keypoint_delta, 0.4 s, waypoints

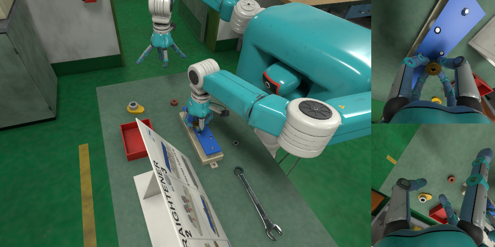R -68 481 755, -1 100 1, 34 1 -94, 38, tips 0 -26 123, 92 0 112, 0 26 123, -96 0 109. L 68 561 496, 0 100 0, 21 0 -98, 24, tips 0 19 122, 19 0 122, 0 -19 122, -19 0 122. Base. Camera 640, 4 75 66, 100 -5 0

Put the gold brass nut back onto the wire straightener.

R500500500502500496499500505t500500500i504500496m500500500r501500500 L500500500477501518524501483t500482490i471500482m500529481r530500481 B500500500
